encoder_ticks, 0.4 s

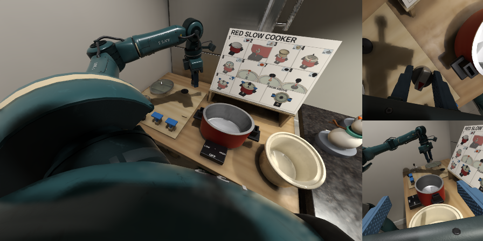R joints 59 27 -13 69 -64 103 -57, 521 -168 341, -17 97 -18, 98 17 0, 110. L joints 83 73 -73 95 -90 92 -8, 465 418 189, 12 -6 -99, -50 -87 -1, 32. Torso joints 457. Base. Head 50 49. Camera 79 60 503, 42 51 -75, 77 -64 0
2715,2353,1905,2829,1325,3219,1398,110,2987,2882,1217,3129,1019,3095,1951,32,457,0,0,2048,2619,2601

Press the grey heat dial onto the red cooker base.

2714,2353,1905,2830,1324,3218,1398,110,3009,2907,1230,3376,1036,3132,2366,20,458,0,0,2048,2619,2601
